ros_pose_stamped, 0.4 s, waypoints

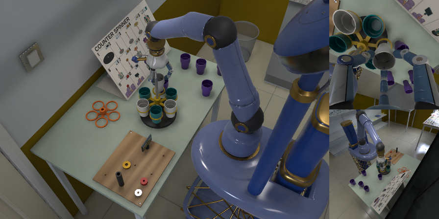R 481 -90 171, 0 -1 -100, 7 -100 1, 46, tips 0 -32 146, 27 15 146, -27 15 146. Base. Camera -34 688 1156, 32 -52 -79, -86 -50 -2
pose: {position: {x: 0.4813, y: -0.0902, z: 0.1710}, orientation: {x: 0.999, y: 0.034, z: 0.000, w: 0.003}}
gripper: {position: 0.0463}
thumb: {thumb_x: 0.0000, thumb_y: -0.0315, thumb_z: 0.1459}
index: {index_x: 0.0272, index_y: 0.0152, index_z: 0.1462}
middle: {middle_x: -0.0266, middle_y: 0.0154, middle_z: 0.1462}
base: {forward: 0.0000, left: 0.0000, turn_left: 0.000}

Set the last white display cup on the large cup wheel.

pose: {position: {x: 0.4830, y: -0.0892, z: 0.1650}, orientation: {x: 0.999, y: 0.034, z: 0.001, w: 0.001}}
gripper: {position: 0.0317}
thumb: {thumb_x: 0.0000, thumb_y: -0.0248, thumb_z: 0.1441}
index: {index_x: 0.0168, index_y: 0.0100, index_z: 0.1428}
middle: {middle_x: -0.0167, middle_y: 0.0095, middle_z: 0.1428}
base: {forward: 0.0001, left: -0.0004, turn_left: 0.000}
